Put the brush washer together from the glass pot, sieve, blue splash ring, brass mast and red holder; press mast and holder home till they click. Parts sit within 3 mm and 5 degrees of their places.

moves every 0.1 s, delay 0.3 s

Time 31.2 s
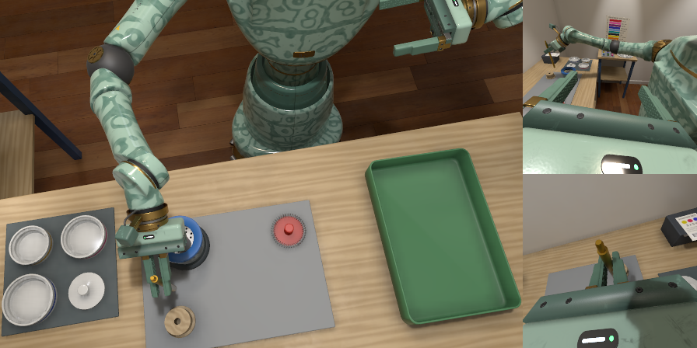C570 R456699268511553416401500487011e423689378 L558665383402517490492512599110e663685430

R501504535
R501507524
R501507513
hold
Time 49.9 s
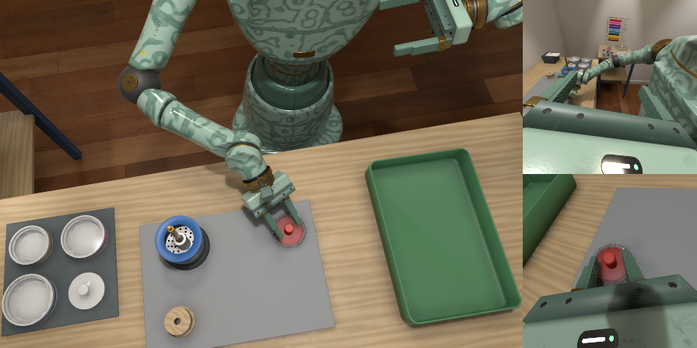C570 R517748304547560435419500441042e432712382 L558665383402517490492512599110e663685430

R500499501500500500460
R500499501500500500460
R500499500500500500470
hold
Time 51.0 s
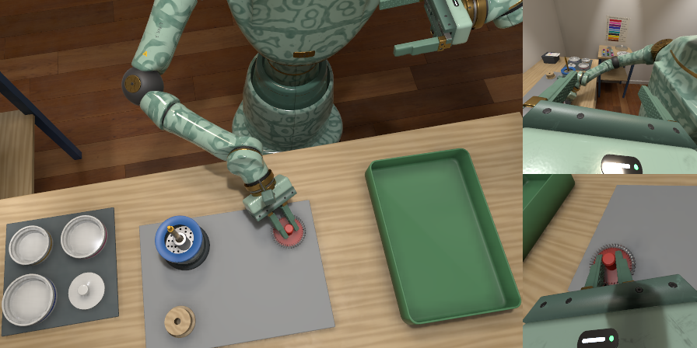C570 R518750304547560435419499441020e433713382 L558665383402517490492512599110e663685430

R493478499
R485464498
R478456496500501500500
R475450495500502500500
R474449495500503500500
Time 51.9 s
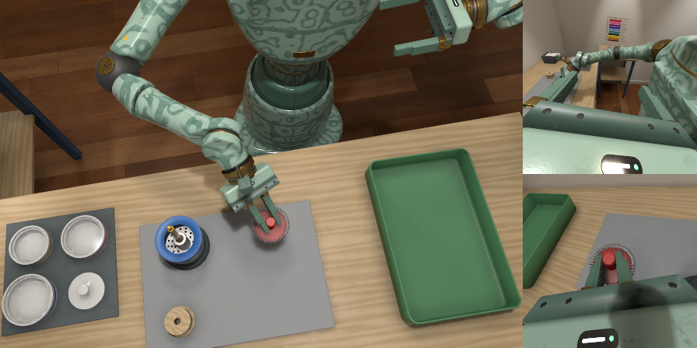C570 R505723302545560434417500444020e423699381 L558665383402517490492512599110e663685430

R465457494501503501500
R458464493500503501500
R450477491500504500500
R446489491500504500500
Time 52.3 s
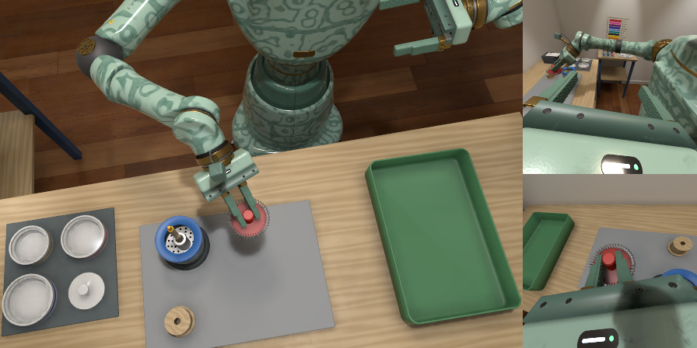C570 R493703300542560432415500448020e417689383 L558665383402517490492512599110e663685430

R446498491500503500500
R451503492500502500500
R461505494
R472505496500501500500
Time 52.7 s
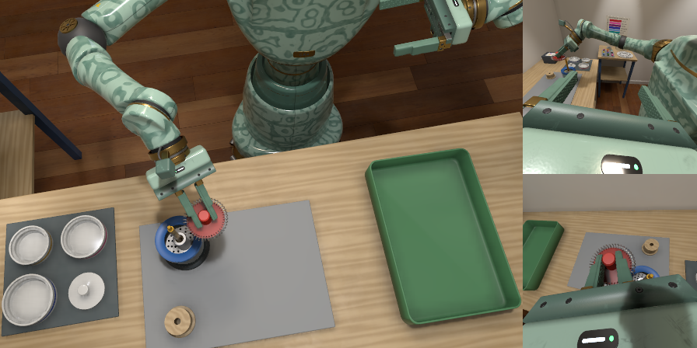C570 R472695297538561430412500452020e409683389 L558665383402517490492512599110e663685430

R484502498
R493501499
hold
hold
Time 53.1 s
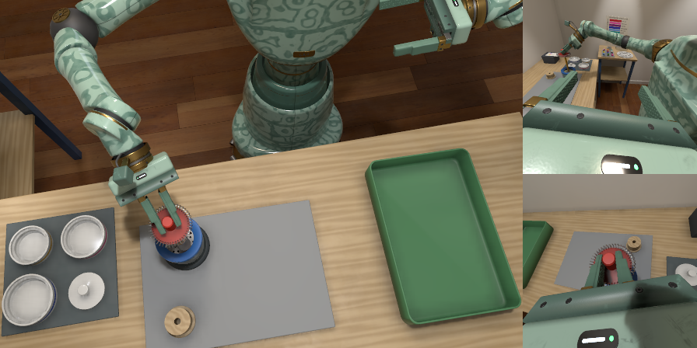C570 R457697295537561430411500454020e405683395 L558665383402517490492512599110e663685430

hold
hold
hold
R501499501
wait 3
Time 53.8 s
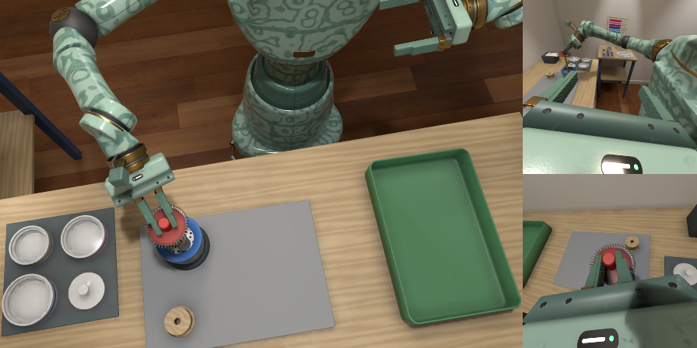C570 R456697295537561430411500454020e404683396 L558665383402517490492512599110e663685430

R500503502
R500507503
R499509502
R499508501
R500507500
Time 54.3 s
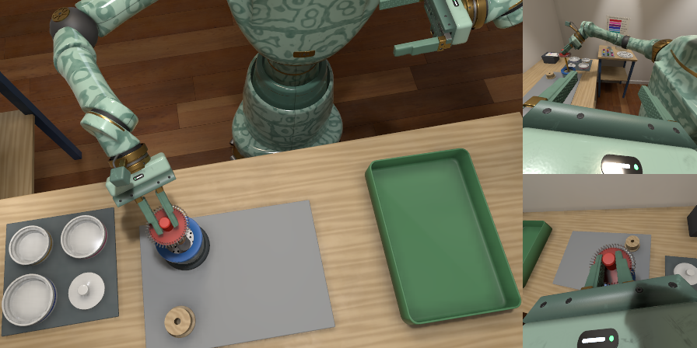C570 R457698295537561430411500454020e404683396 L558665383402517490492512599110e663685430

R501506501
R500504501
hold
hold
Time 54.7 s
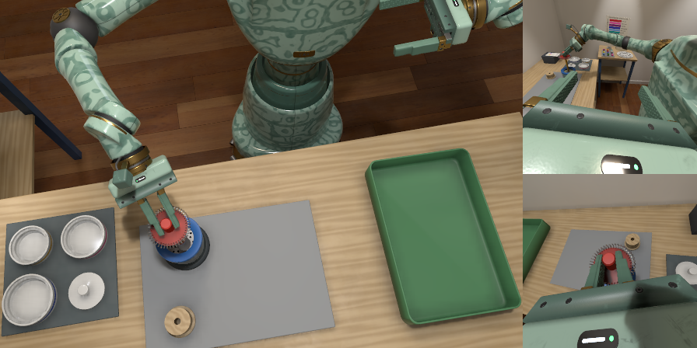C570 R456701295537560429411500454020e404684397 L558665383402517490492512599110e663685430

R500508501
R500513501502500501500
R500514501
R501516500
R500514500503500501500
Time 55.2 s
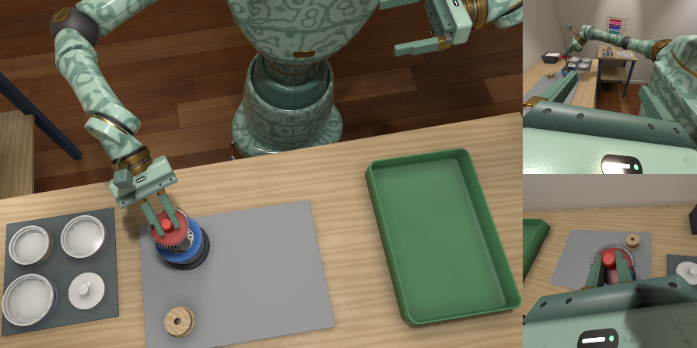C570 R456702295537560429411500454020e404684397 L558665383402517490492512599110e663685430

R500514500
hold
hold
R500510501
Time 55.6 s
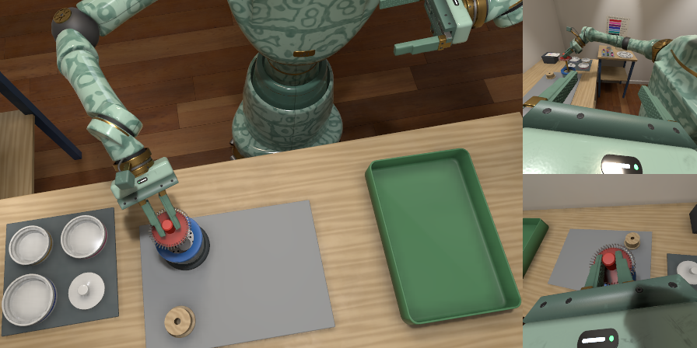C570 R456703295537560429411500454020e404685397 L558665383402517490492512599110e663685430

R500506501502500501500
R500503501501500500500
R500501501
R500499501
R500497501
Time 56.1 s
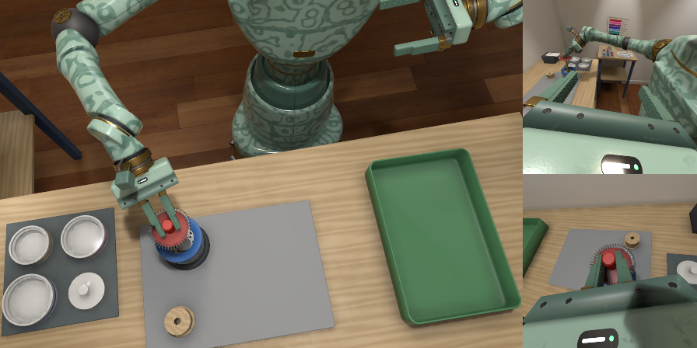C570 R456703295536560429411500454020e404685398 L558665383402517490492512599110e663685430

hold
hold
R500502501
R500507501501500500500
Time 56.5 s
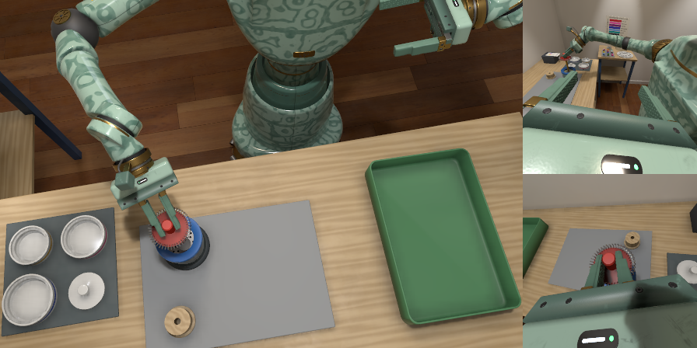C570 R456703295536561429411500454020e404685397 L558665383402517490492512599110e663685430

R500511501
R500514501502500501500
R500515501
R500516500504499502500
hold
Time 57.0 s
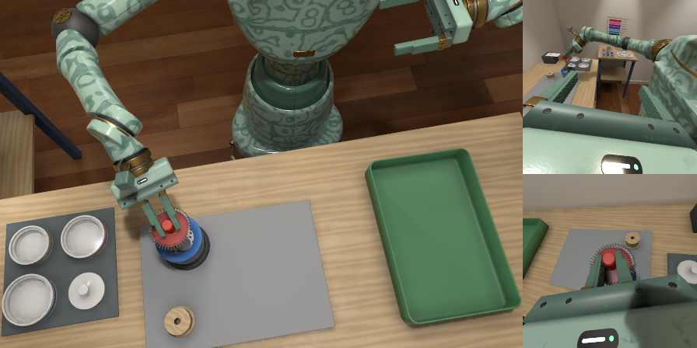C570 R456703295537560429411500454020e404685397 L558665383402517490492512599110e663685430

hold
hold
R500516500503500501500
R500512501
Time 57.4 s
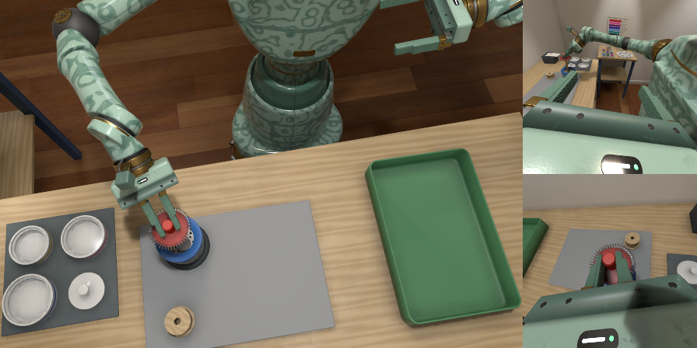C570 R456703295537560429411500454020e404685397 L558665383402517490492512599110e663685430

R500507501502500501500
R500504501
R500501501501499500500
R500499501
R500497501
hold
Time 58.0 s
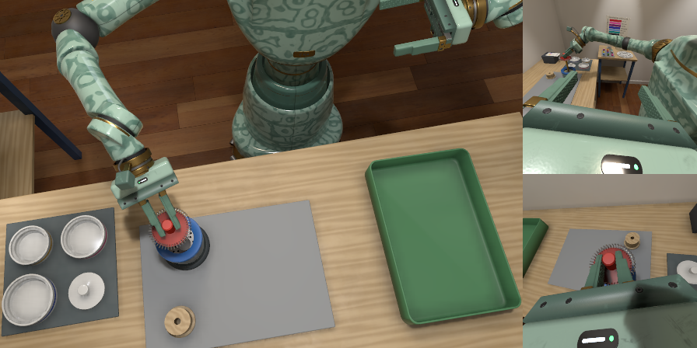C570 R456703295536560429411500454020e404685397 L558665383402517490492512599110e663685430

hold
R500497501499500500515
hold
hold
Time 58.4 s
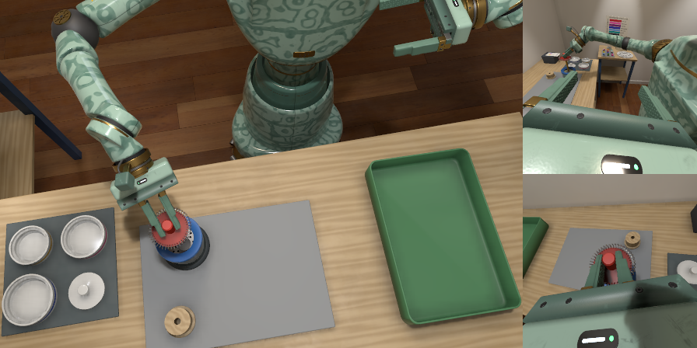C570 R456703295537561430411500454020e404685397 L558665383402517490492512599110e663685430

hold
R499500501
R497494504
R493487507500500500511
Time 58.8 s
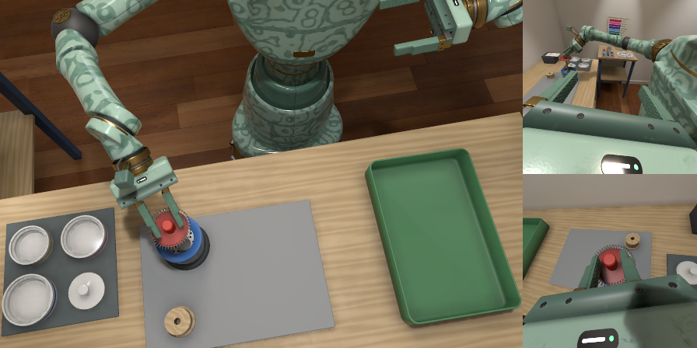C570 R456702295537560429411500454035e404685397 L558665383402517490492512599110e663685430

R485478509
R477471509500500500531
R469467507
R463468503
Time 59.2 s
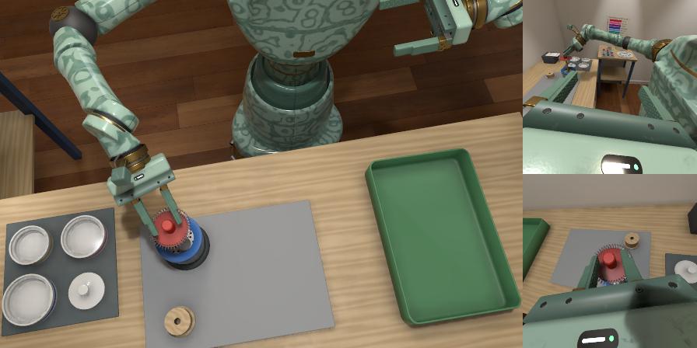C570 R455700296537560429411500454046e403684399 L558665383402517490492512599110e663685430

R463472500
R469478499
R477485499
R485490499
